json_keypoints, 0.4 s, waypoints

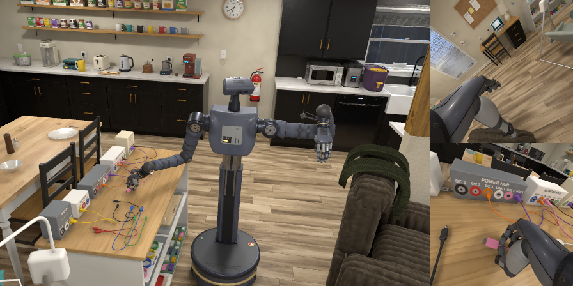R 218 -624 14, 25 -16 -95, -54 -84 0, 0, tips 17 36 106, 20 52 107, 7 45 63, -10 42 56, -22 42 51. L 410 452 472, 0 0 -100, -100 0 0, 96, tips 15 12 123, 21 -106 124, 4 -106 125, -13 -107 122, -28 -104 102. Base. Camera 1950 92 1198, -90 -10 -42, -12 99 4
{"right": {"points": [188.0, -604.7, 128.9, 223.4, -616.1, 14.3, 212.5, -632.9, 14.4], "thumb": [17.3, 35.6, 105.8], "index": [19.6, 51.9, 107.3], "middle": [6.6, 45.3, 63.3], "ring": [-10.2, 42.4, 56.2], "little": [-22.2, 41.5, 50.9]}, "left": {"points": [410.3, 452.1, 592.2, 352.2, 452.1, 472.2, 468.2, 452.0, 472.2], "thumb": [15.0, 12.0, 123.1], "index": [21.1, -105.7, 124.2], "middle": [4.0, -106.2, 125.3], "ring": [-12.6, -106.9, 121.5], "little": [-28.2, -104.4, 102.2]}, "base": [0.0, 0.0, 0.000]}

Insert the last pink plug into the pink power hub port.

{"right": {"points": [191.9, -607.2, 112.8, 227.5, -618.2, -1.7, 216.8, -635.1, -1.6], "thumb": [17.8, 35.6, 105.3], "index": [19.1, 54.3, 106.8], "middle": [6.6, 44.3, 67.3], "ring": [-10.2, 41.9, 59.2], "little": [-21.2, 41.0, 52.9]}, "left": {"points": [410.2, 451.8, 592.3, 352.2, 451.8, 472.3, 468.2, 451.8, 472.3]}, "base": [0.1, 0.0, 0.000]}
